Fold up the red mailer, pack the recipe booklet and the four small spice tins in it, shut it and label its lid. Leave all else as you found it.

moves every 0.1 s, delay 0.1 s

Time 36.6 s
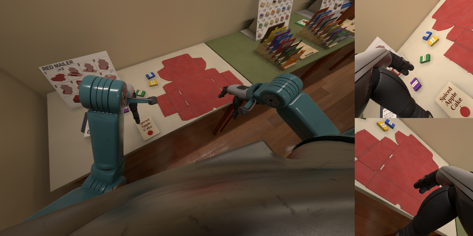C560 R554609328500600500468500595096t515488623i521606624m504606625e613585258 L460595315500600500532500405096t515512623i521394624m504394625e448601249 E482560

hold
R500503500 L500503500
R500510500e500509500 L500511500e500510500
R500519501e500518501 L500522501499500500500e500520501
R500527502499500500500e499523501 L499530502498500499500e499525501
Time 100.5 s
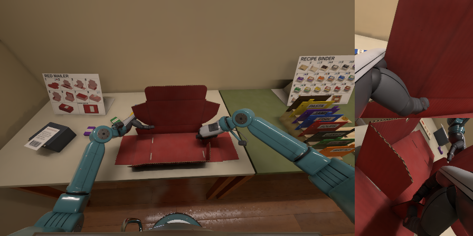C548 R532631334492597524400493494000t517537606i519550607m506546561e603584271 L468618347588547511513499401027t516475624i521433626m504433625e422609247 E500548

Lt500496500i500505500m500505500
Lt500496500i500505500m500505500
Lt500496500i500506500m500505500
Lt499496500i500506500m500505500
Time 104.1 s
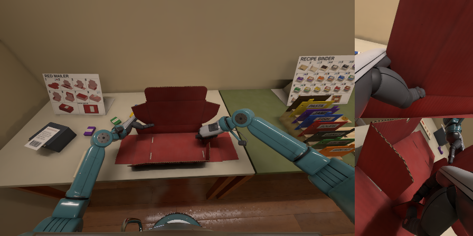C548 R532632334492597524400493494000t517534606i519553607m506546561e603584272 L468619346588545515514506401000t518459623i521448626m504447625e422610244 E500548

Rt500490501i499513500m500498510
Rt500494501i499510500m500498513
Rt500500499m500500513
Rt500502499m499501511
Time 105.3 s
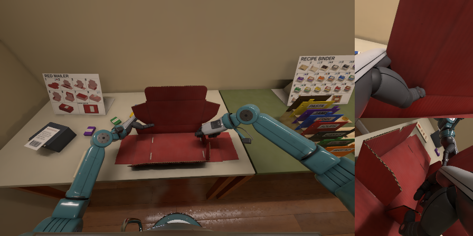C548 R534622332491597521400492496014t517527606i518567607m506545583e607580271 L468619346588545515514506401000t518459623i521448626m504447625e422610244 E500548

R529481502489504506500
R534485504488505508500m500499496
R536487504487505508500m500499498
R528490503490504506500m500500498
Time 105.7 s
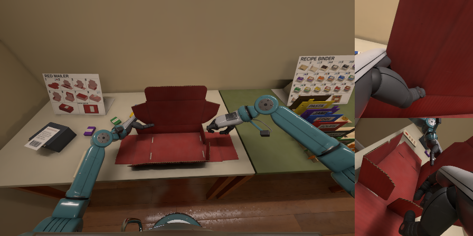C548 R548615332482598506402481505013t517527606i518567607m506543577e612576269 L468619346588545515514506401000t518459623i521448626m504447625e422610244 E500548

R513495502495502503500
Rm500500498
Rm500500498
R500501501
hold
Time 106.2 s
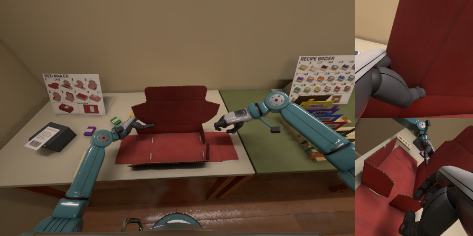C548 R551613332479598502403479508013t517527606i518567607m506543574e613575268 L468619346588545515514505401000t518459623i521448626m504447625e422610244 E500548

Rt500497504i499504506m500500504
Rt501487514i498516515m499505522
Rt500473518i500529517m498527543
Rt499467512i503528510m499552544
Rt498475503i504519501m499552527
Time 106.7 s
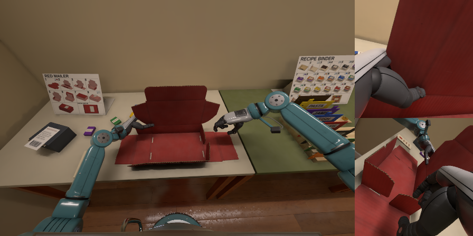C548 R551613332479598502403479508052t518508624i517592625m505556610e613575268 L468619346588545515514505401000t518459623i521448626m504447625e422610244 E500548

Ri504509498m500531507
Rt498494499m500518500
hold
hold
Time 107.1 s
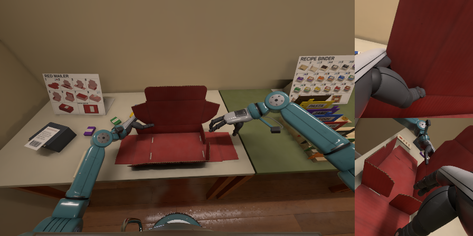C548 R551613332479598502403479508096t516489623i521603625m504603626e613575268 L468619346588545515514505401000t518459623i521448626m504447625e422610244 E500548

hold
hold
R509505501501503507500t500509502i500498500m500496500
R518510502503505514500t500515502i500492500m500490500e509506481
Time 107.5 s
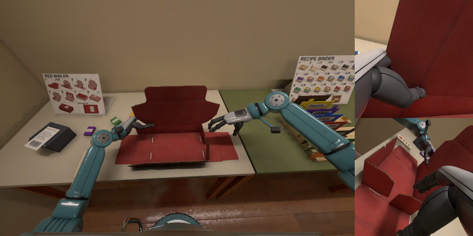C548 R552614332476597503403476509096t515490623i521601626m504605626e614576267 L468619346588545515514505401000t518459623i521448626m504447625e422610244 E500548

R523513501504506518500t500515501i500491500m500489500
R522512502504507518500t500511500m500489500
R521512502503507518500t500509500i500492499m500489500
R521513501503506517500t500511500i500491500m500489500
